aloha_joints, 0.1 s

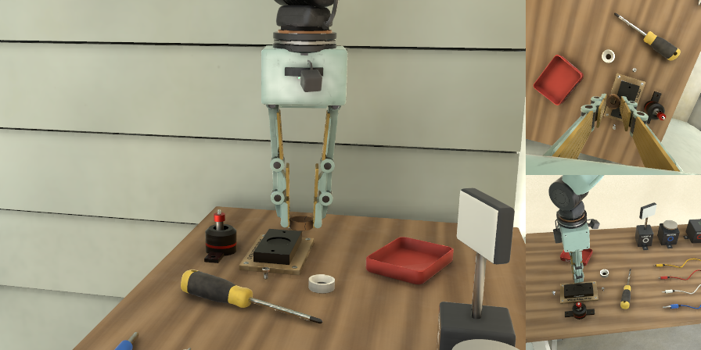R joints 33 47 93 0 40 -42, 733 -460 928, 0 0 -100, -16 99 0, 35. Torso joints 161. Camera -237 -620 1234, 94 21 -25, 22 -98 0
[0.580, 0.821, 1.628, 0.002, 0.695, -0.739, 0.20, 0.161]

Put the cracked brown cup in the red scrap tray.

[0.627, 0.850, 1.549, 0.001, 0.745, -0.934, 0.18, 0.161]
